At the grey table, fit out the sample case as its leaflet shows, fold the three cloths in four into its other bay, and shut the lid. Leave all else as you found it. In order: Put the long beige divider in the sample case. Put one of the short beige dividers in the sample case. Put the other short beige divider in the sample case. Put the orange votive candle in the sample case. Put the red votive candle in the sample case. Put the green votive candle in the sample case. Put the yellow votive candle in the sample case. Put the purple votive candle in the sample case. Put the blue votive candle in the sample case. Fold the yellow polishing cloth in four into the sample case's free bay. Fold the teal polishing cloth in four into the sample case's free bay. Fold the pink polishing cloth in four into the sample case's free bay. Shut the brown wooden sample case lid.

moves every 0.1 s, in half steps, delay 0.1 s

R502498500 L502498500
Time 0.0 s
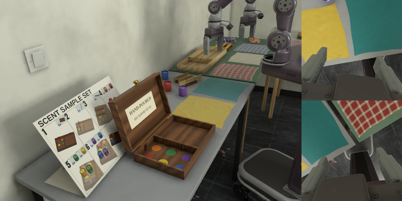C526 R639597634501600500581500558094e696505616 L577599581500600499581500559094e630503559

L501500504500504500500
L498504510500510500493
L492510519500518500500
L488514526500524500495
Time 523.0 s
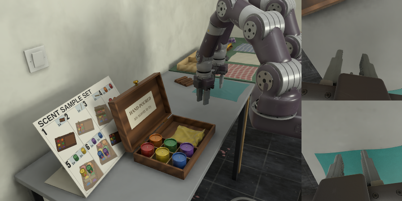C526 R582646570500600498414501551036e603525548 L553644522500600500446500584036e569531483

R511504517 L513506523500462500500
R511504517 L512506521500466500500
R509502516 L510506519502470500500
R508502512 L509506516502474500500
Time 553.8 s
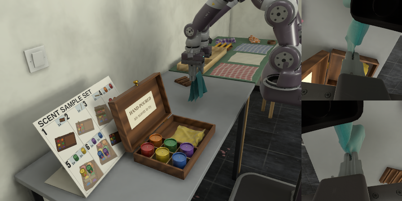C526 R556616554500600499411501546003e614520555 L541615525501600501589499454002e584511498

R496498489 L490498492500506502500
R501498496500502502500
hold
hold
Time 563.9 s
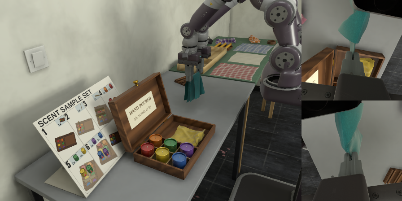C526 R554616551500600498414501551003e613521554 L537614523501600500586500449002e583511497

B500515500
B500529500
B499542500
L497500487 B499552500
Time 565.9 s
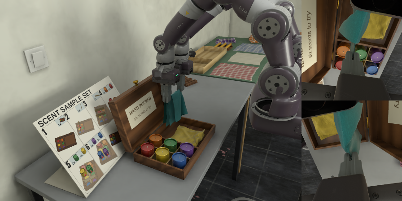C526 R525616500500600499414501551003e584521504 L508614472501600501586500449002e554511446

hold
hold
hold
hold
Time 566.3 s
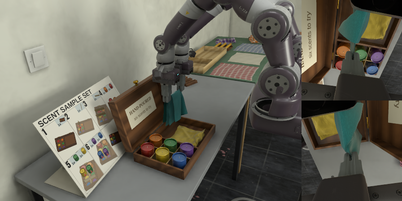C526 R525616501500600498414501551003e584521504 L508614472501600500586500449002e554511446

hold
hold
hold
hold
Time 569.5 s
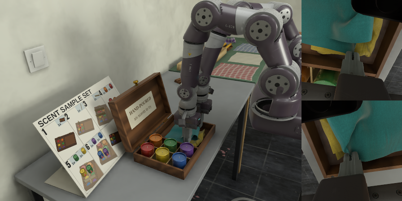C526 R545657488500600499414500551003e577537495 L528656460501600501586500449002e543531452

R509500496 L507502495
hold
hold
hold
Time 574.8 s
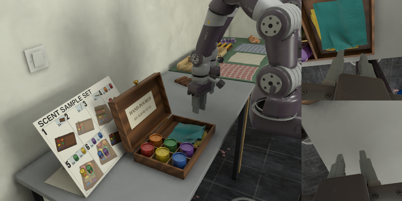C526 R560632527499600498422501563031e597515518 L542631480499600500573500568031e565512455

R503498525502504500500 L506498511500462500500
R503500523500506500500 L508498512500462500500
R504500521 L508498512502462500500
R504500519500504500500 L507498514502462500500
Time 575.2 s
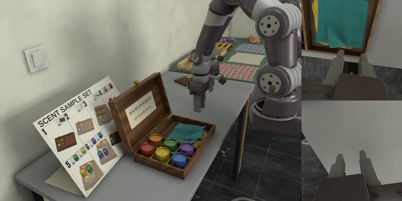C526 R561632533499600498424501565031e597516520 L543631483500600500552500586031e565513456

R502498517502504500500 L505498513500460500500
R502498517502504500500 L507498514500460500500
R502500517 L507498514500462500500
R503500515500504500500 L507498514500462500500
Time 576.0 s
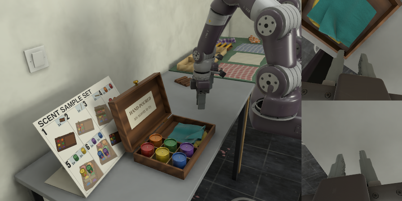C526 R561633541499600498428501570031e597517525 L545631489499600500494500600031e567514460

R503500515500504500500 L507498514500462498500
R503498515 L507498514500460498500
R503498515502504500500 L508498512500460500500
R503500515502504500500 L508498512500462500500
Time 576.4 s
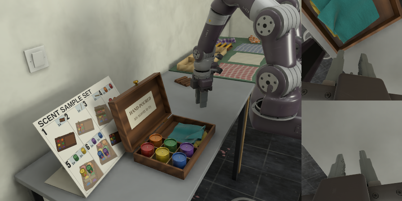C526 R562633544499600498429501571031e597517527 L546631492500600500469500595031e567514461

R503500515 L508498512502462500500
R502500517500502500500 L507500514502462500500
R502498517500504500500 L507500514500462500500
R503500515500504500500 L507498514500462500500
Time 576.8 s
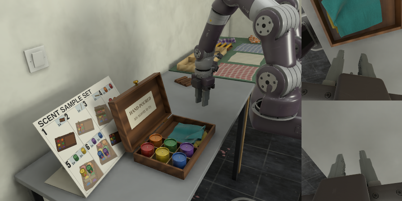C526 R562633548499600498432501573031e597518529 L547631495499600500441500581031e568515463

R503500513500504500500 L506498511500464500500
R503500513 L506498510500468500500
R502498511502502500500 L506498510500472500500
R502498509502502500500 L505498507502476500500
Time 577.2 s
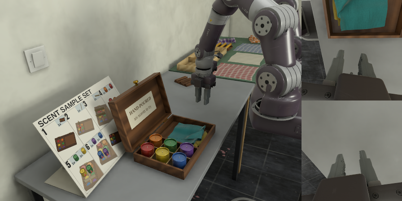C526 R562634551499600498433501574031e597518531 L548631498499600499425500566031e568515464

R501498506500502500500 L503498505502482500500
L502498502500490500500
L502498500
hold
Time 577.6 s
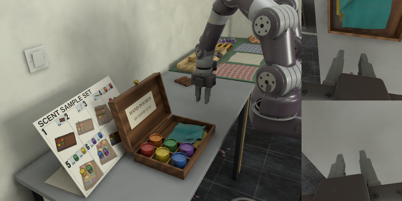C526 R562634552499600498434501575031e597519531 L548631499499600499418500557031e569516465

hold
R502498498
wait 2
L499500496
hold
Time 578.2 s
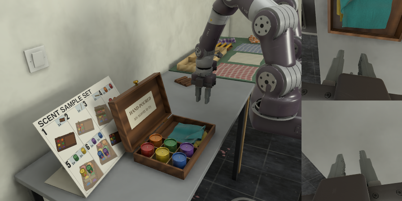C526 R562634552499600498434501575031e598519531 L548631499499600499418500557031e569516465

hold
hold
B502499500
B509495500
B519490500
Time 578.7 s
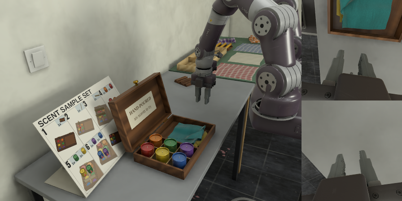C526 R562633552499600498434501575031e597519532 L548631499499600499418500557031e568516465

B530484500
B539479500
B547475500
L499500504 B553472500
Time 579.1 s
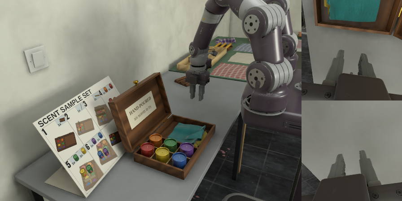C526 R554633565499600499434500575031e588519548 L540631512499600500418500557031e559516481

B557470500
B560469499
B561468499
B559468500
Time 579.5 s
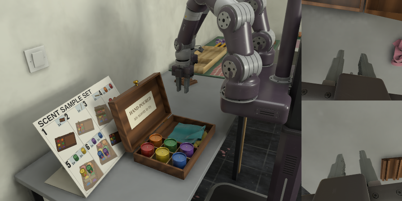C526 R540633589499600498434501575031e573519571 L526631536499600499418500557031e544516505

B556470500
B552473500
B545477500
B537481500
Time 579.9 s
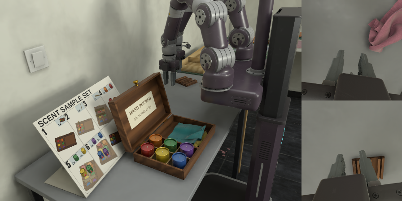C526 R526634611499600498434501575031e560519592 L512631558499600499418500557031e531516526

B527485500
L503496495 B517490500
B507496500
hold
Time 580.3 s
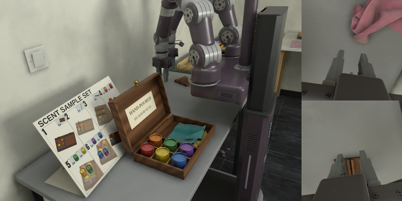C526 R520634621499600498434501575031e556518600 L506631568499600499418500557031e527515534

hold
hold
hold
hold
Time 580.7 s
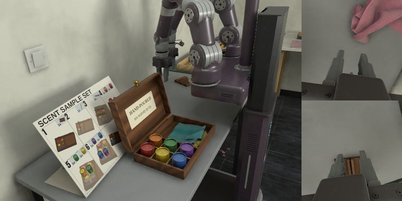C526 R521633620499600498434500575031e556519600 L507631567499600499418500557031e527516534

hold
hold
hold
hold
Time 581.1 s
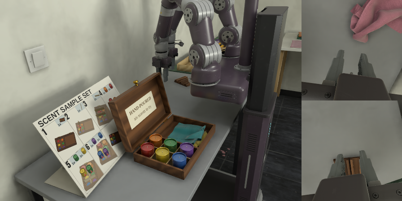C526 R520634621499600498434501575031e556519600 L506631568499600499418500557031e527516534

hold
R489502494 L489502496500492500500
R475504484 L475506493500484500500
R460508477 L460510487500476500500
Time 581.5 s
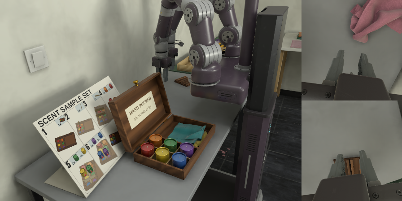C526 R520634621499600498434501575031e555519600 L506631567499600499417500556031e526516534

R449512473 L450512485500470500500
R443514469 L444514484500464500500
R442514467 L444514484500462500500
R442514465 L445514482500462502500
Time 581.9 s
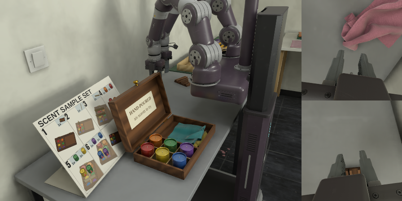C526 R510636616500600499434501575031e548523598 L496634565500600499407501537031e519519534

R442514465 L447514480500464502500
R445512461 L453516473500464502500
R448514456 L456516468502464502500
R453514451 L463516461500462502500
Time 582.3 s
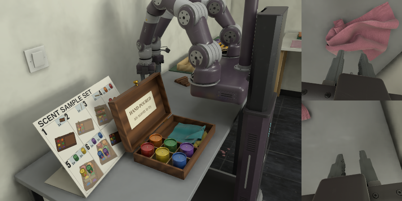C526 R496640607500600499434501575031e539530593 L483638560500600499400500507031e511523532

R456514448 L468516458500462500500
R457514446 L473516455500464500500
R457514444 L473516455500464502500
R457512444 L473516455500464502500
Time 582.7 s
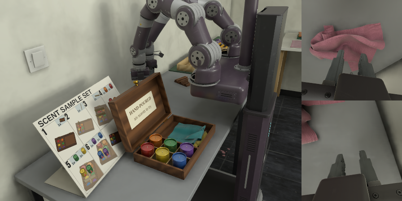C526 R486644596500600499434501575031e533536586 L476642551501600499402501480031e505525528

R457514446 L473518455500464500500
R458516448 L474520460500464500500
R462522449 L477524464500468502500
R470528457 L487532475498474502500
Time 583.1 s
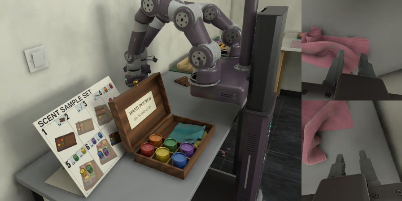C526 R477647585500600499434501575031e528543580 L470646542501600500411501455031e499528524

R479532465 L493534486498480502500
R487528475 L497530493500486502500
R491520484 L501522496500490500500
R498510491 L502512498
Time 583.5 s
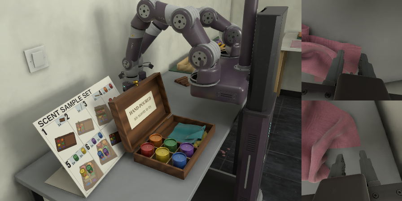C526 R472654578500600499434501575031e524549577 L469653539501600499417500444031e496533525

hold
hold
hold
hold
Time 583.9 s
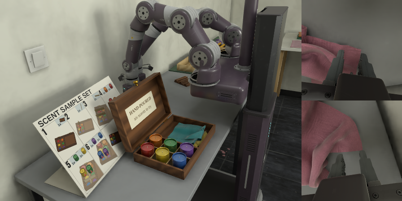C526 R472655577499600499434501575031e524550577 L469654539501600499418500443031e496534525

hold
L503498503
R502496502
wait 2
L502498500
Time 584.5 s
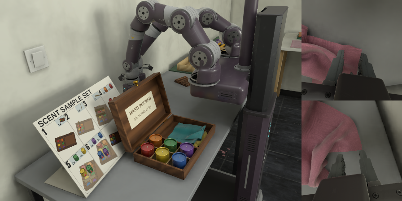C526 R472654578499600499434501575031e524550577 L469654540501600499418500443031e496534525

hold
R504506501 L502504498
R507516506 L501516494
R509524508 L500524492
R509528508 L499528494
R505526503 L501526496
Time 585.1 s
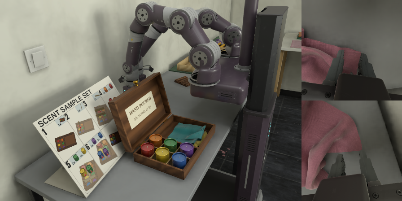C526 R473658578499600499434501575031e524552577 L469657539501600499418500443031e494536525

R502522500 L502520500
R500516498 L503516507
R499510496 L504512511
R497508495 L504508511
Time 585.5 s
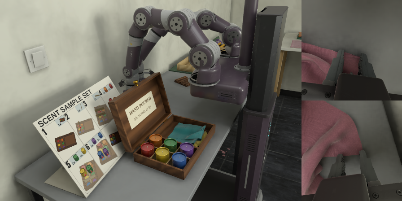C526 R473663579499600499434501575031e523555578 L468662539501600499418500443031e492540526

R498508498 L505506505
L504504501
R504504501
R502504500
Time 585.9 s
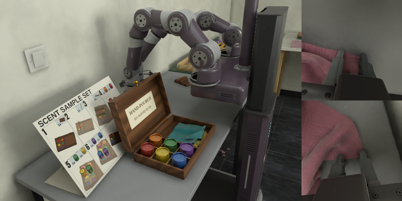C526 R472664578499600499434500575031e522557577 L469664540500600499418500443031e492542527

R502504500500502500493 L502504498500500500493
hold
R504504501500500500500
R502504500500500500504
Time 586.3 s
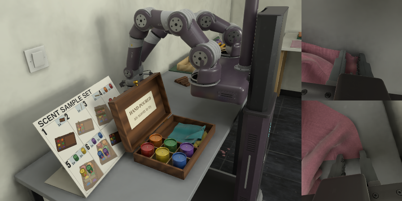C526 R472664578499600499434500575031e522557577 L469664540500600500418500443024e492542527

hold
hold
L502504498498500500503
hold
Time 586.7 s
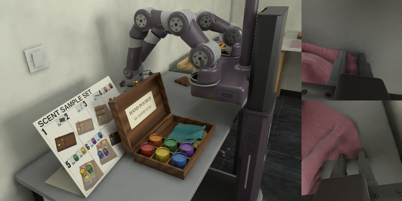C526 R472664578499600499434500575025e522557577 L469664540500600499418500443024e492542527

R504504501500500500492 L502504498500500500494
L504504499500500500490
hold
R504504499500500500503 L502504498500498500503
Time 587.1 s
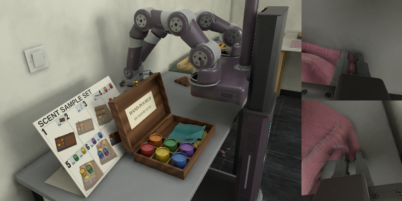C526 R472664578499600498434500575017e522557577 L469664540500600499418500443017e492542527

R504504499500500500495 L502504498500498500496
hold
hold
hold
